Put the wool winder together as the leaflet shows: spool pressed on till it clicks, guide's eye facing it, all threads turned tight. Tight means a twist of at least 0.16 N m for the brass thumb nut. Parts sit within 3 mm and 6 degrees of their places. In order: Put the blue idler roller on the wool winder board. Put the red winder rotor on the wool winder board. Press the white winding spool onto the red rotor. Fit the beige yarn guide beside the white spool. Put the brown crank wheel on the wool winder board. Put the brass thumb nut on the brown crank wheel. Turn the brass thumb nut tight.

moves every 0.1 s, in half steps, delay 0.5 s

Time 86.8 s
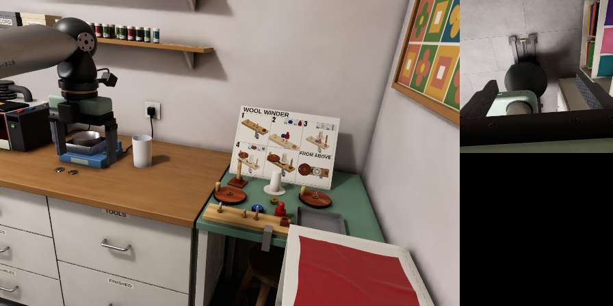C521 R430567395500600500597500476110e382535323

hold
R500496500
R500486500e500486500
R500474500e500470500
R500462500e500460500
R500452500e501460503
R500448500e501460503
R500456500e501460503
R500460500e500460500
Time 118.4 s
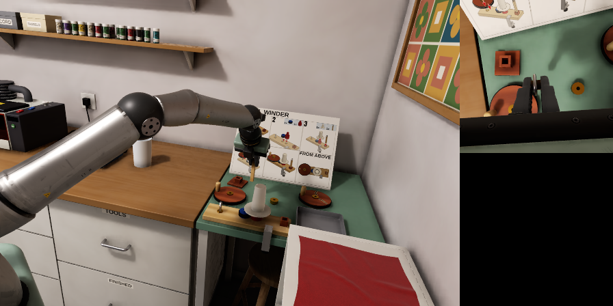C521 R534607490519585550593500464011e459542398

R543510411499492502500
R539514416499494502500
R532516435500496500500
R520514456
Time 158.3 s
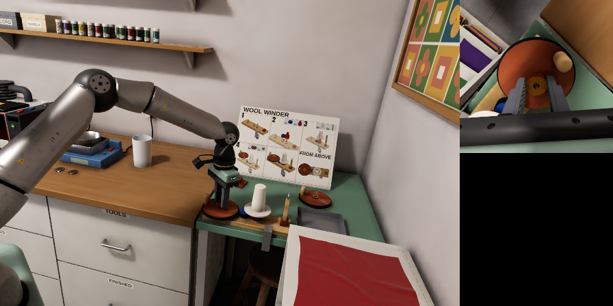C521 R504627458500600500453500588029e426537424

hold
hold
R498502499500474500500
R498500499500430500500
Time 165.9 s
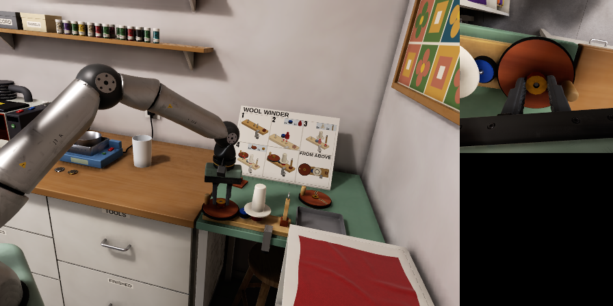C521 R504627458500600500402500519030e430534418

hold
hold
hold
R500502500
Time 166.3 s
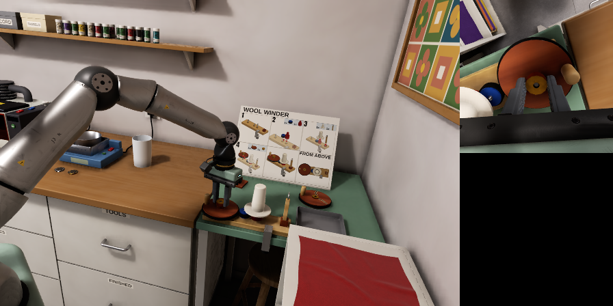C521 R504627458500600500415500553029e428535421

hold
hold
R500502500500502500514
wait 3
R500486500
R500462500
R498436493500500500537
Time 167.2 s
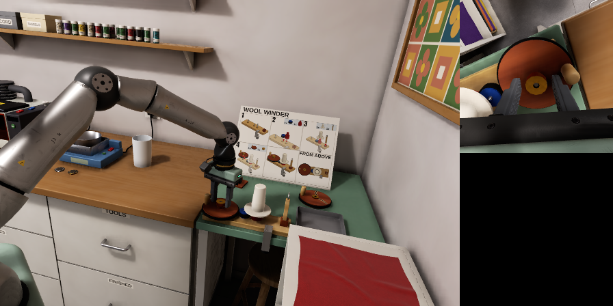C521 R504628458500600500416500554043e428535421

R497412486
R493402472
R491406456
R490420452
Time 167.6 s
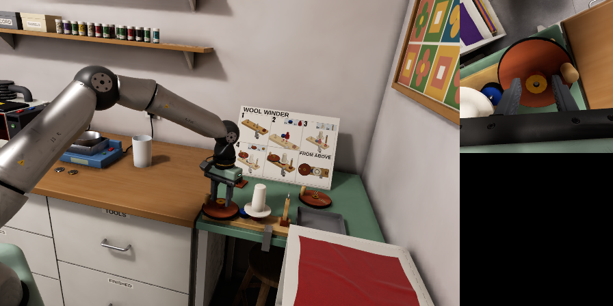C521 R504622458500600500416500554045e427534420

R490442458
R493466474
hold
hold
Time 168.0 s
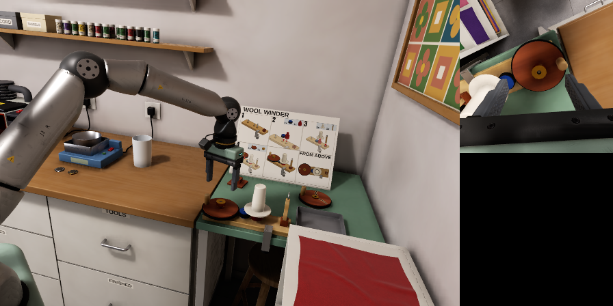C521 R502604452500600500416500554080e423524412

R500500500
hold
hold
hold
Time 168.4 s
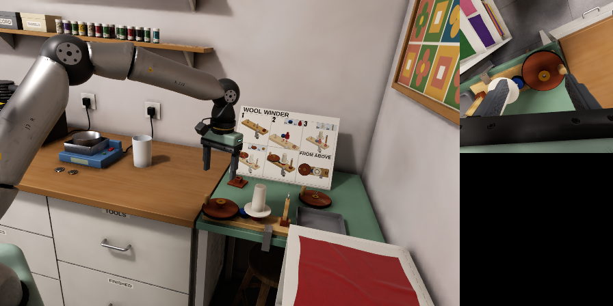C521 R501595445500600500416500554080e420519407

hold
hold
hold
hold
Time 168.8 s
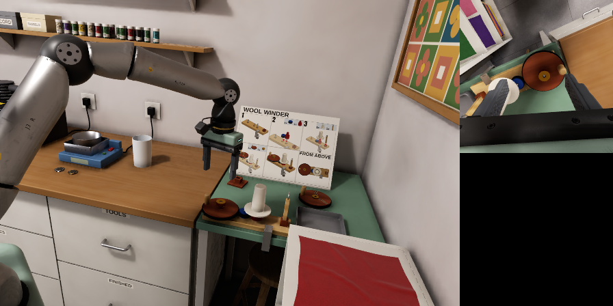C521 R501595445500600500416500554080e420519407

hold
hold
hold
hold
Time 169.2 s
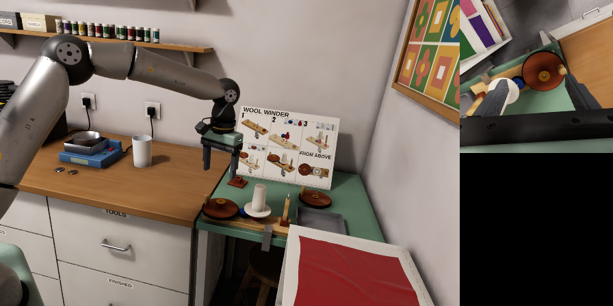C521 R501595445500600500416500554080e420519407

hold
hold
hold
hold
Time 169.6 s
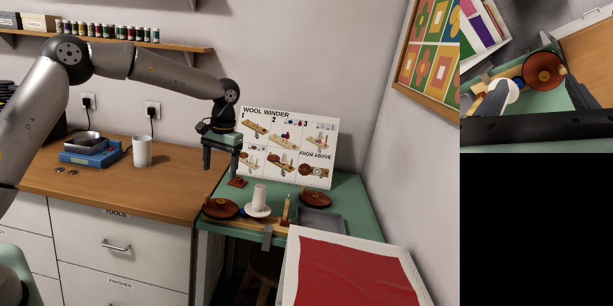C521 R501595445500600500416500554080e420519407

done
